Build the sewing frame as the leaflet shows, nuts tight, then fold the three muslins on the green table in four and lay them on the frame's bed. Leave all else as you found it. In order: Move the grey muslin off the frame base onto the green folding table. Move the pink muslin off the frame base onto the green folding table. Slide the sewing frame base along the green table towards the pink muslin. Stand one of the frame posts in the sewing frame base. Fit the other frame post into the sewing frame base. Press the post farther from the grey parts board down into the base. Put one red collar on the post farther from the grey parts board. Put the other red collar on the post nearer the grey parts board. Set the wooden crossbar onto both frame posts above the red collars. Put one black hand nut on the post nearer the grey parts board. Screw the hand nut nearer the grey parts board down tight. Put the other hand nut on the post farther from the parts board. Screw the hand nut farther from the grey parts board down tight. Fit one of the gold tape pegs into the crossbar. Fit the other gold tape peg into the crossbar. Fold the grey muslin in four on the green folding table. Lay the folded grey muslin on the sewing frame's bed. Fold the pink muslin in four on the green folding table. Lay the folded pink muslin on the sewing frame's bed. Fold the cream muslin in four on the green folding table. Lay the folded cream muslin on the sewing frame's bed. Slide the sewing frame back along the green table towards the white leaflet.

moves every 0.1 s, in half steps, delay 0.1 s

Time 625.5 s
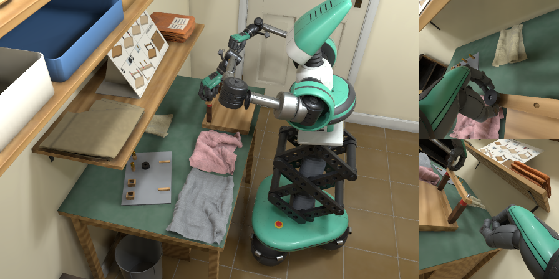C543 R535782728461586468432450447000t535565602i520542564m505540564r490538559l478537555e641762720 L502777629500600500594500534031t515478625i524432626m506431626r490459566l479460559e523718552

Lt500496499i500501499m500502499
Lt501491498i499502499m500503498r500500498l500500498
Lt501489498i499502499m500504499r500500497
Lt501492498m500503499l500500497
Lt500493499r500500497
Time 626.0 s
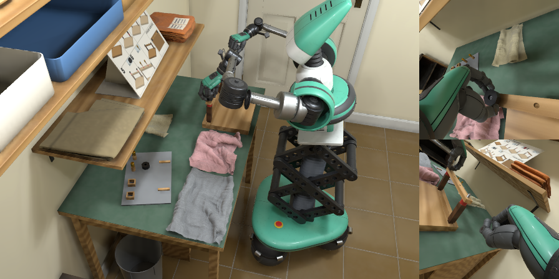C543 R535782728461586468432450447000t535565602i520542564m505540564r490538559l478537555e641762720 L502777629500600500594500534029t515477624i523433625m506431625r490459563l479460558e523718552

Lr500500497l501500498
Ll501499498
Lr499500497l500499498
L500500498500508500500
L500500498500524500500r500499498l500500498
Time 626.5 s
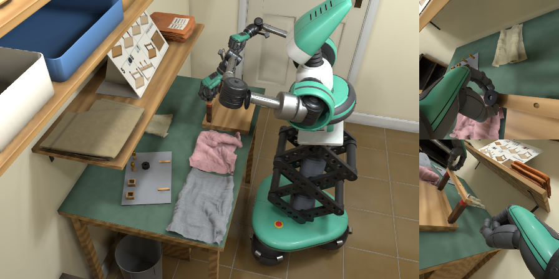C543 R535782728461586468432450447000t535565602i520542564m505540564r490538559l478537555e641762720 L502777629500600500594500534030t515477624i523433625m506431625r490459560l479460555e523718552

L502500498500536500500e501492467
L502500498500542500500
L500500498500542500500
L500500500500540500500
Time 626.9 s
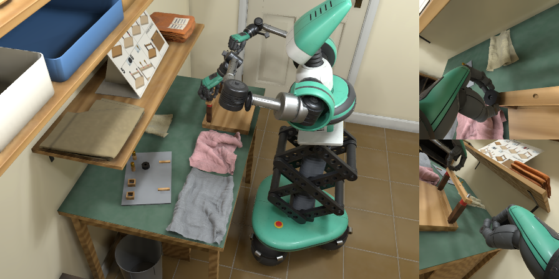C543 R535782728461586468432450447000t535565602i520542564m505540564r490538559l478537555e641762720 L502777629500600500599500513029t516477624i523433625m506432625r490458558l479460553e523717546

L500500500500540500500t499492498i500504499m500504499r499499499l500499499
L500500500500542500500t499493498i500503499m500503499
L500500500500542500500t499493499
L502500500500542500500e506500461
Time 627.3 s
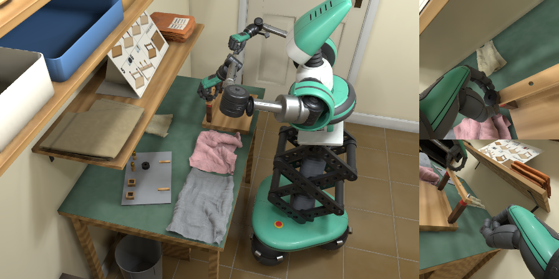C543 R535782728461586468432450447000t535565602i520542564m505540564r490538559l478537555e641762720 L502777629500600500599500483029t516477624i524433625m506432625r490458557l478459552e523718539

L502500500500540500500
L500500500502540500500
L500500500502540500500
L500500500500540500500
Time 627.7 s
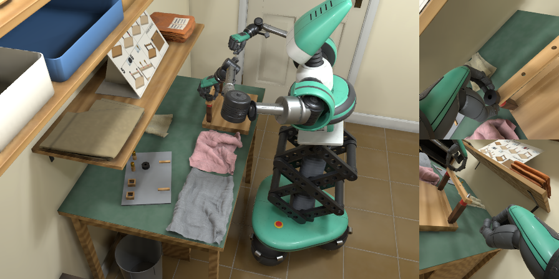C543 R535782728461586468432450447000t535565602i520542564m505540564r490538559l478537555e641762720 L502777629500600500590500455029t516477624i524433625m506431625r490458557l478459552e525719531

L500500500500542500500
L500500500500542500500
L500500500500540500500
L500500500500540500500e505504481
